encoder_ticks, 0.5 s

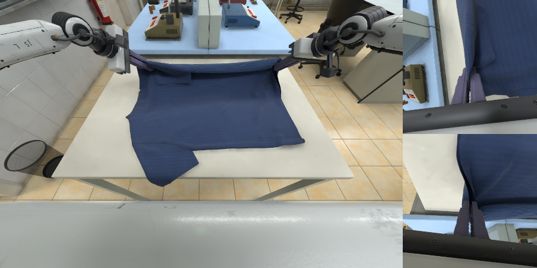R joints 108 52 -118 79 -85 39 -156, 690 -329 910, 63 18 -75, -11 98 14, 5. L joints 97 47 -101 80 -84 40 -67, 692 219 910, 59 -37 -71, -77 0 -64, 4. Torso joints 276. Base. Head 0 57. Camera 140 0 1232, 55 0 -84, 0 -100 0
3281,2639,707,2952,1086,2490,278,5,3146,2585,895,2953,1095,2502,1286,4,276,0,0,2048,2048,2695

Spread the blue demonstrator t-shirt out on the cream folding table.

3233,2595,711,2886,1072,2443,277,3,3109,2546,900,2886,1091,2462,1255,0,276,0,0,2048,2048,2695
